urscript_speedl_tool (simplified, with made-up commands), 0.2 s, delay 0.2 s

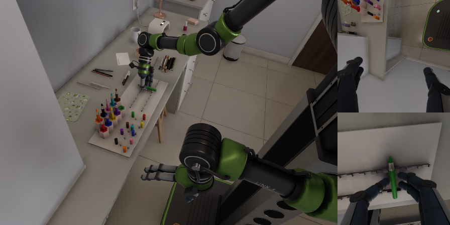R -38 754 846, 12 99 4, 32 -7 95, 17, tips 0 -17 145, 12 17 147, -12 17 147. L 60 579 235, -45 88 15, 84 47 -27, 126, tips 0 75 145, 12 -74 147, -12 -74 147. Base. Camera 785, 8 75 66, 99 -11 0

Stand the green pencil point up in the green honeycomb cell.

right: speedl(in_tool([0.001, -0.001, 0.004, 0.00, 0.00, 0.00]), a=5)
right: rq_move(243)
right: set_thumb([0.000, -0.011, 0.001])
right: set_index([0.000, -0.015, 0.000])
right: set_middle([0.000, -0.006, 0.000])
left: speedl(in_tool([0.000, 0.001, -0.001, 0.00, 0.00, 0.00]), a=5)
left: rq_move(0)
left: set_thumb([0.000, 0.000, 0.000])
left: set_index([0.000, 0.000, 0.000])
left: set_middle([0.000, 0.000, 0.000])
set_base([0.000, 0.000, 0.00])
